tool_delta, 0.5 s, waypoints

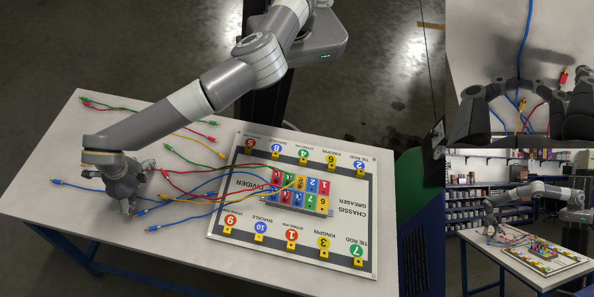R -265 894 443, 2 100 9, 11 -9 99, 0, tips 0 -12 159, 30 113 167, 0 7 162, -30 113 166. Base. Camera 919, 0 83 56, 100 0 0

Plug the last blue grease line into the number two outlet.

R516502496502504502500t500510494i500487508m500484490r500485509 B500500500
